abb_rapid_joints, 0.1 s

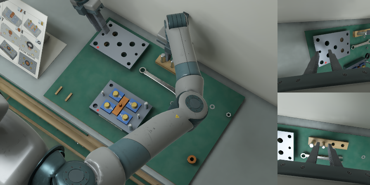R joints 67 18 -77 62 68 -84 44, 727 -132 78, 0 0 -100, -1 -100 0, 32. L joints 67 36 -85 73 -84 63 -150, 687 181 79, -1 -42 -91, 0 -91 42, 35. Torso joints 828. Base. Camera -10 -527 1658, 32 25 -92, 57 -82 -3
T_ROB_R: MoveAbsJ [66.7,17.5,-76.9,62.1,67.5,-84.5,43.6], vmax, fine, tool0;
T_ROB_R: g_MoveTo 31.5;
T_ROB_L: MoveAbsJ [67.0,36.1,-84.7,73.4,-83.8,62.6,-149.6], vmax, fine, tool0;
T_ROB_L: g_MoveTo 35.3;
Set_torso [828.5];
Set_base [0.0,0.0,0.0];

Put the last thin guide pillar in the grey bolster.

T_ROB_R: MoveAbsJ [66.0,17.4,-77.1,61.6,67.0,-83.7,43.4], vmax, fine, tool0;
Set_base [0.2,0.0,0.0];
